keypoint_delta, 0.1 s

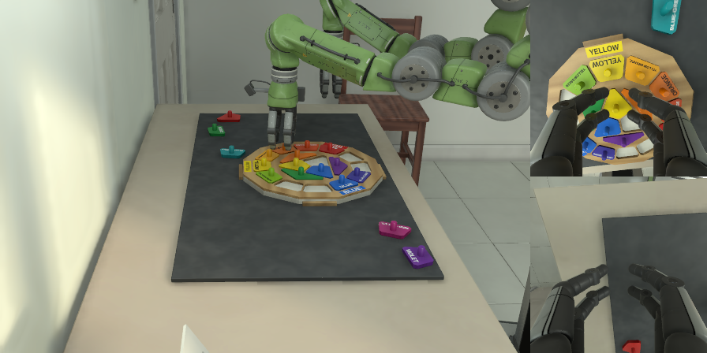R 201 545 1811, 1 100 0, 2 0 -100, 27, tips 18 -22 147, 18 22 147, -18 21 146, -18 -21 146. L 48 544 1396, -1 100 0, 17 0 99, 27, tips 18 21 146, 18 -21 147, -18 -21 146, -18 21 146. Base. Camera 632, 1 42 91, 100 -2 0

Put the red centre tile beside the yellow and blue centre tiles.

R500500500501499497500500506i500500500m500500500r500500500 L499499500501500495504500504t500501500i500500500m500500500r500499500 B500500500
